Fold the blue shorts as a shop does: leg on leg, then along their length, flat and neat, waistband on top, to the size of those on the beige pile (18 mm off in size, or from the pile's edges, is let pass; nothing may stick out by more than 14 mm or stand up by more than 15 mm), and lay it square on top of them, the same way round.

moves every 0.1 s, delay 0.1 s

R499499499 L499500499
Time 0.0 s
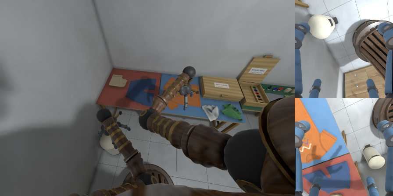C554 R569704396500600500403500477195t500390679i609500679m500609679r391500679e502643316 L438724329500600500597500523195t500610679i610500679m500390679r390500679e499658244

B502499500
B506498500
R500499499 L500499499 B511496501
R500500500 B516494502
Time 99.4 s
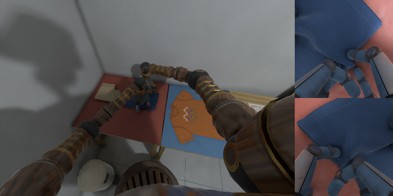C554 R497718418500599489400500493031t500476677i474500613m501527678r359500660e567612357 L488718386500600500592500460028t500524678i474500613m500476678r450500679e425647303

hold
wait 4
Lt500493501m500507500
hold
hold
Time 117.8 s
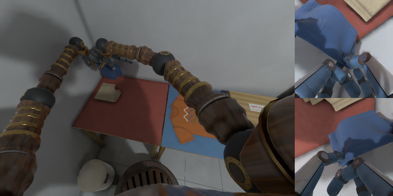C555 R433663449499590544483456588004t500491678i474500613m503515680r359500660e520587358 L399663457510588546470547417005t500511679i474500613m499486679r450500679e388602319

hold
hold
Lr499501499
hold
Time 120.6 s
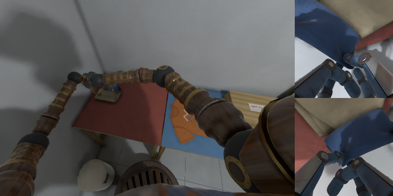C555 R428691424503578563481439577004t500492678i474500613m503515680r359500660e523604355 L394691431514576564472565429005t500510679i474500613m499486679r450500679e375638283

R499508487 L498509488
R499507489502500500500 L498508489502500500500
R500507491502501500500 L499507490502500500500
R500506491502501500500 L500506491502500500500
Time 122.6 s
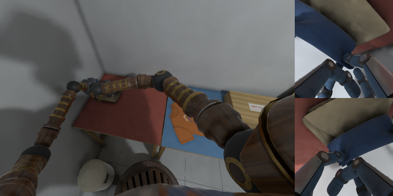C555 R427697417504574567480435573004t500492678i474500613m503515680r359500660e521609352 L393697424514572568473569432005t500510679i474500613m499486679r450500679e376647271

R500505492502500499500e492502496 L499504492
R500505491502500500500 L498505491502500500500
R499506491502500500500 L499507491503500500500
R500508490502500500500 L499508490
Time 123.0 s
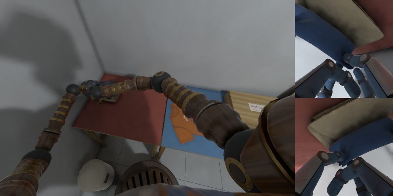C555 R426699413504572569480433571004t500492678i474500613m503515680r359500660e520610351 L392700421515570569474571434005t500510679i474500613m499486679r450500679e378650267

R500507489502500500500 L499507489502500500500
R499507488503500499500 L499507489503500500500e502505489
R499507489503500499500 L499507489503500499500e502505489
R499507489503500500500 L498507489502500499500
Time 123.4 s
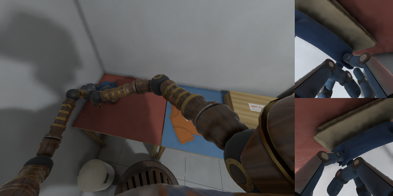C555 R425703409505570571479431569004t500492678i474500613m503515680r359500660e518613349 L391703417515568572474573437005t500510679i474500613m499486679r450500679e379654261

R500507489502500500500 L498507489502500500500
R500507489502500500500 L499506489503500500500
R499506490503500499500 L499506490
R499506490 L499505491502500500500
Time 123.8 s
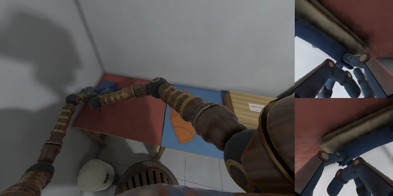C555 R424707405505567574479429567004t500492678i474500613m503515680r359500660e516616347 L390707412516565575475576440005t500510679i474500613m499486679r450500679e382657255

R500505491502500500500 L499505491502500499500
R501504493502500500500 L500504493502500499500
R500503493e493501496 L500503494
R500501496501500500500e494498498
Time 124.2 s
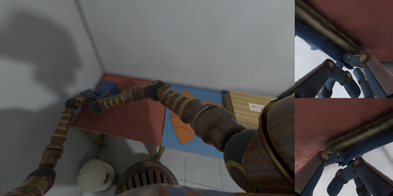C554 R424709402506565576478427564004t500492678i474500613m503515680r359500660e514618345 L390709409517562576476578442005t500510679i474500613m500486679r450500679e384660251

R501499498e496500499
Lt500489493
R501499499 Lt500482488
Lt500484490
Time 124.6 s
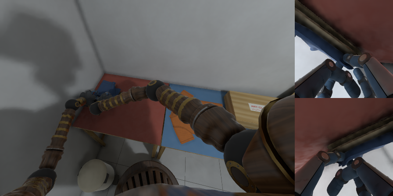C555 R423710401506564577478426564004t500492678i474500613m503515680r359500660e513618344 L390710408517562577476578442005t500510678i474500613m499485679r450500679e385660250

R501499498 L500499497t500489494
R501499497 L500499496t500492495
R501500496 L501500496t500492495
R501500495 L501500496t500492495
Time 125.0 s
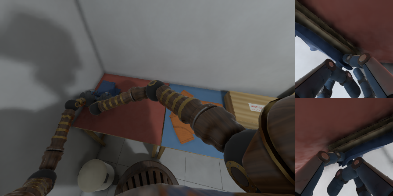C555 R423710400506564577478426564004t500492678i474500613m503515680r359500660e513618344 L389710407517562577476578442005t500509678i474500613m499484680r450500679e385660249

R501500495 L501499496
R501500495 L501499495t500487492
R501500495t500510493 L500500495
R501500495t500515490 L500500496
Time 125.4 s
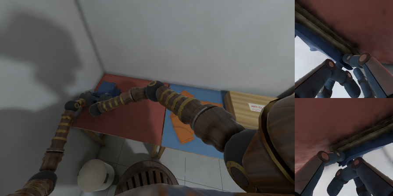C554 R423710399506564577478426564004t500492678i474500613m503516680r359500660e513618344 L389710406517562577476578442005t500509678i474500613m499484680r450500679e386661248

R501499496t500518487m497485492 L501500497
R502499497t500512491 L501500497
Rt500507495m497485492
Rt500505497
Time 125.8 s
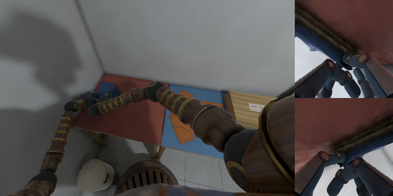C554 R423710397506564577478426564003t500495676i474500613m503517681r359500660e513619344 L389711405517562577476578442004t500508678i474500613m499484680r450500679e386662247

L501499499
R501499499t500505497
Lt500496499m501493501
Lt500498500
Lt500500501m500493500
L501498499501500500500t500502501m500493500
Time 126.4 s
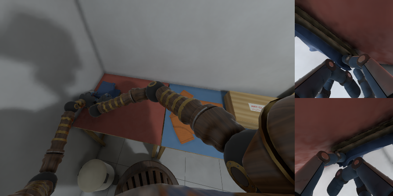C554 R423711397506564577478426564004t500494676i474500613m503517681r359500660e513619344 L389711405517562576476578442009t500507678i474500613m500478681r450500679e386662246

Lt500504501m500493500
Lt500505501m500493499
Lt500507502m500497498
Lt500507503
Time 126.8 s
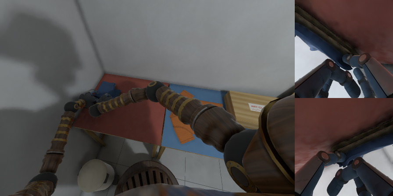C554 R423710397506564577478426564004t500494676i474500613m503517681r359500660e513619344 L389710405517562577476578443019t500509678i474500613m500470680r450500679e386662246

L501500499t500507504
Lt500507505
Lt500506505
Lt500505504
Lt500504503
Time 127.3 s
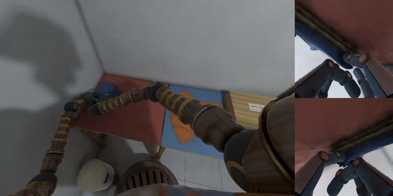C554 R423710397506564577478426564004t500494676i474500613m503517681r359500660e513619344 L389710405517561577476578443021t500511680i474500613m500470679r450500679e386662246

Rt500498501m497507500 Lt500504501
Lt500504499
Rt500499501m497507500 Lt500504498
Rm499507500 Lt500505499
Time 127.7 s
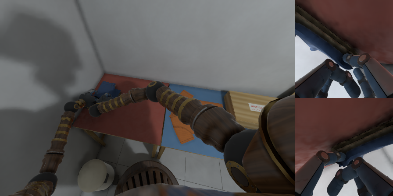C554 R423711397506564576478426564011t500492677i474500613m501522680r359500660e513619344 L389710405517562577476578443020t500510678i474500613m500470679r450500679e386662246

Rt500503498m500507500
Rt500506495m500506499 Lt500504503
Rt500503498m500503499 Lt500498502
Rt500499501 Lt500491499
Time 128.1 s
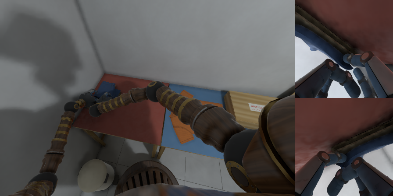C554 R423710397506564576478426564013t500496674i474500613m500529680r359500660e513619344 L389710405517562577476578443021t500510677i474500613m500470679r450500679e386662246

Rt500497503 Lt500489498
Rt500497503 Lt500497501
Lt500505502
Lt500507502
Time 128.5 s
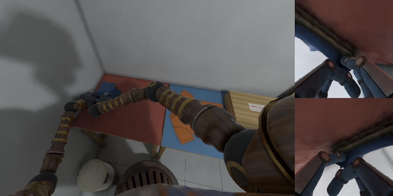C554 R423710397506564576478426564017t500493677i474500613m500530679r359500660e513619344 L389711405517562577476578443013t500503677i474500613m500470679r450500679e386662246

Rt500501498 Lt500505501
Rt500500498 Lt500503501
Rt500502497 Lt500505501
R500499498t500501500 L501499497t500507502
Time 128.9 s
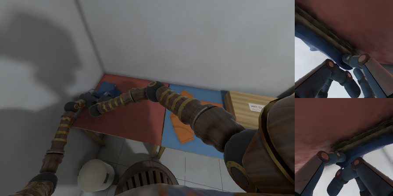C554 R423710397506564576478426564017t500494676i474500613m500530679r359500660e513619344 L389710405517562577476578443018t500508678i474500613m500470679r450500679e386662246

R500498496t500499501 L501498495t500508503
R500498494t500498502 L500499494t500508504
R500498493 L499499493t500506504
R499499492t500499501 L499500492t500505504
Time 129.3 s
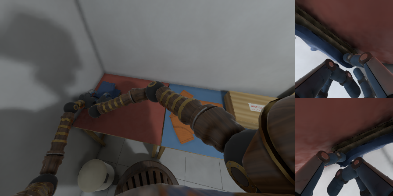C554 R423710396506564576478426564017t500493677i474500613m500530679r359500660e513619344 L389710403517561577476578443022t500511679i474500613m500470679r450500679e387663245

R499499492 L499500492t500502503
R500499491 L500500492t500500502
R500499491 L500500491t500496498
R499499491 L500499491t500496497e498499495
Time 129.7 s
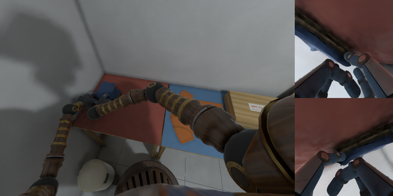C554 R422710392506564576478426564018t500492677i474500613m500530679r359500660e512620343 L388710400517562577476578443023t500513682i474500613m500470679r450500679e388664242

R499499492 L499498491
R500499492 L498498491
R500499492e495499498 L499499491
R499498492 L500499492
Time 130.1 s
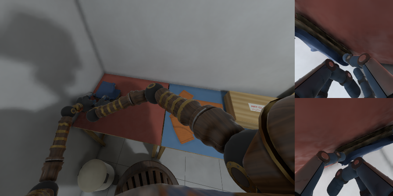C554 R421710389506564576478426564018t500492677i474500613m500530679r359500660e512620342 L387710396517562577476578443020t500510679i474500613m500470679r450500679e389665238

R499498493 L500499493
R500499493 L500498494
R500499494 L500498495
L501499497
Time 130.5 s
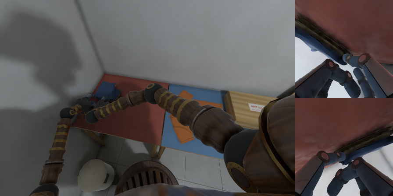C554 R421710386506564576478426564018t500492677i474500613m500530679r359500660e511620342 L387710393516562577476578443020t500510679i474500613m500470679r450500679e390665236

hold
hold
hold
R509493495498500500500 L502495498498500501500
R516487492496500501500 L502491497495500501500
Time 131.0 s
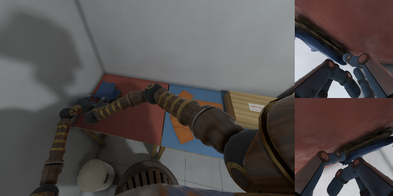C554 R421710385506564576478426564018t500492677i474500613m500530679r359500660e511620342 L387710393517562577476578443020t500510679i474500613m500470679r450500679e391666235

R519485491496500502500 L503488498495500501500
R518485491496501501500e519494512 L503489499495500501500
R518486491495501500500e518492512 L502489498495500502500
R517486491495500500500 L502489498495500502500
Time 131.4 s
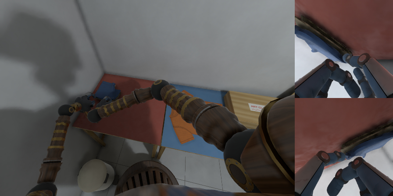C554 R427705381504569573479430568018t500492677i474500613m500530679r359500660e520618347 L387707392516567572475573437020t500510679i474500613m500470679r450500679e388664237

R518486491496500501500 L502490497494500501500
R518485491496501501500 L503489498494500501500
R518486491495501501500 L503489498495500501500
R518487491495500501500 L503490498495500501500
